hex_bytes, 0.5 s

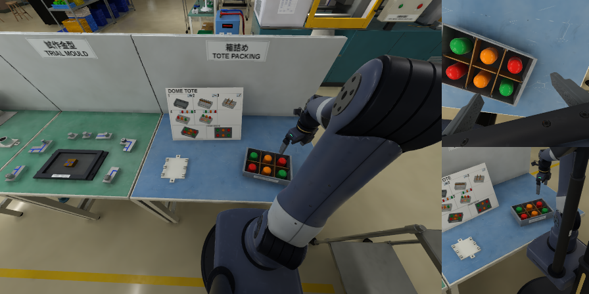R 326 540 398, 0 100 0, 92 0 40, 110. Base. Camera 713, 0 81 59, 100 0 0

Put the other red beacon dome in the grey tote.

done
